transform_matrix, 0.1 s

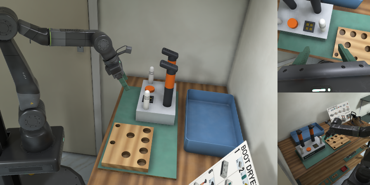R 492 10 1031, 47 1 -88, 2 -100 0, 80. Base. Camera 394 -1035 1673, 13 82 -55, 99 -12 5
matrix: 0.884 0.017 0.467 0.492 0.016 -1.000 0.007 0.010 0.467 0.001 -0.884 1.031; gripper: 0.080
base: 0.000 0.000 0.000

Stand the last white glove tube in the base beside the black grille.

done
